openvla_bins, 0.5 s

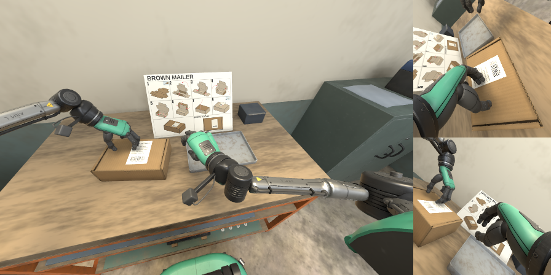R -61 34 467, -38 13 91, -38 -92 -3, 18, tips 15 30 124, 24 63 125, 6 64 125, -10 41 66, -22 39 60. L -323 39 541, -14 72 68, -95 9 -29, 51, tips 15 -13 125, 23 -80 125, 6 -80 125, -10 -40 66, -22 -39 59. Base. Head -12 37. Camera 508, 3 -71 -70

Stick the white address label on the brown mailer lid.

128 128 128 128 128 128 50 128 128 128 128 128 128 128 128 128 128 128 128 128 128 128 131 152 103 128 128 128 142 128 128 128 129 128 128 128 127 129 128 128 128 128 128 128 128 128 128 128 128
